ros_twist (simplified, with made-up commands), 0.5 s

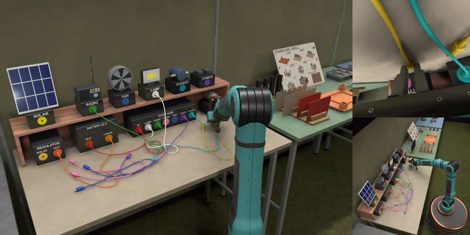R 799 -187 19, 73 -12 -67, 16 99 0, 13. Base. Camera -638 446 819, 86 -25 -45, -28 -96 -1

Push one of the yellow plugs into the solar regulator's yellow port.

twist: {linear: {x: -0.003, y: 0.003, z: 0.048}, angular: {x: 0.00, y: 0.00, z: 0.00}}
gripper: {position: 0.000}
cmd_vel: {linear: {x: 0.000, y: 0.000}, angular: {z: 0.000}}
